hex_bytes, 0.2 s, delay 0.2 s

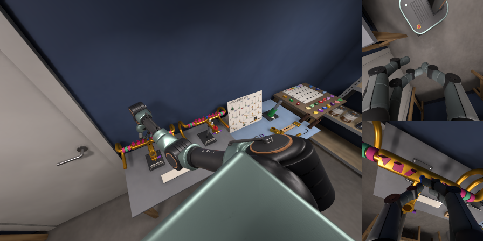R -219 649 458, 0 100 0, 59 0 81, 2, tips 0 -6 144, 12 6 145, -12 20 146. L -298 750 -132, 3 100 0, 4 0 -100, 8, tips 0 6 144, 12 -33 146, -12 -5 145. Base. Head -38 47. Camera 1693, 0 73 68, 100 0 0

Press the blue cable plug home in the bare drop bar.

7FF7FE82F800800800FE8800800800800800800800800800800800800800800800F1E800800800800800800800800800800800800800800
